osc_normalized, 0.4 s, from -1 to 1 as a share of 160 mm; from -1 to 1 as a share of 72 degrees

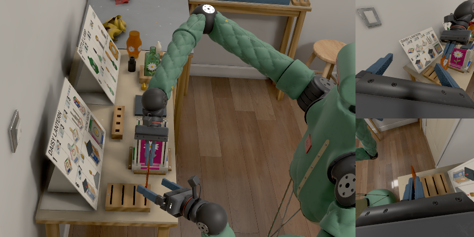R 723 40 947, 6 68 -73, 100 -5 3, 4. L 716 231 1037, 74 -67 -11, -64 -63 -43, 110. Camera 800 1238 2115, -10 -77 -63, -99 6 9

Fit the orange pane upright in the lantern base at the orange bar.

[-0.011, -0.235, 0.443, 0.001, 0.004, -0.183, 1.00, -0.003, 0.001, 0.002, 0.000, 0.000, 0.000, -1.00]
